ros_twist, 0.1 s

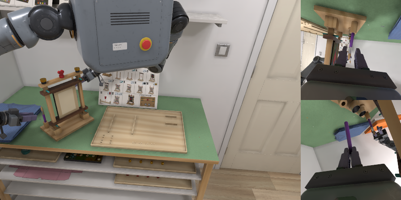R 463 156 1008, 6 88 -46, -96 17 21, 11. L 311 410 929, 41 -81 -41, 89 45 0, 26. Base. Camera -728 248 1593, 75 -40 -52, -44 -90 5

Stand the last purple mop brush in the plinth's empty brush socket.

right_twist: {linear: {x: -0.077, y: 0.019, z: -0.090}, angular: {x: 0.13, y: -0.53, z: 0.33}}
right_gripper: {position: 0.000}
left_twist: {linear: {x: 0.000, y: 0.000, z: 0.000}, angular: {x: 0.00, y: 0.00, z: 0.00}}
left_gripper: {position: 0.026}
cmd_vel: {linear: {x: 0.000, y: 0.000}, angular: {z: 0.00}}
